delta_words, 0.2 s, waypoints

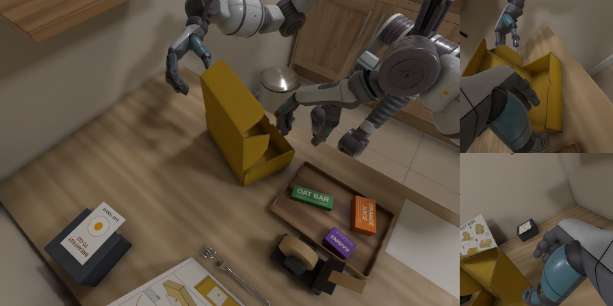R -92 445 534, 41 49 -77, -88 -1 -47, 62, tips 22 18 154, 30 100 155, 6 100 155. L 182 473 372, -13 97 -21, 85 0 -53, 57, tips 21 -20 153, 30 -96 155, 6 -97 154. Base. Camera 1381, 0 84 55, 100 0 0

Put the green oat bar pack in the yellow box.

R down 1 tipaway 0 open 1t500500500i501501500m500499500 L right 18 down 9 near 27 ccw 10 open 1t500500500i500499500m500500500 B500500500
